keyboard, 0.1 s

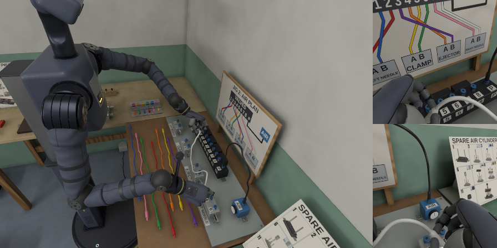R 104 717 453, 36 82 46, 87 -11 -48, 0, tips 18 35 106, 19 55 108, 7 45 63, -10 42 56, -22 42 51. L 102 704 787, 17 86 -47, -98 9 -19, 0, tips 17 -36 105, 19 -56 108, 6 -45 63, -10 -43 56, -22 -42 51. Base. Camera 843, 3 63 78, 100 -4 0

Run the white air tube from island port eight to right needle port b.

R> d6 r1 s4 i3 e2 l2 L> d10 s13 k3 e1
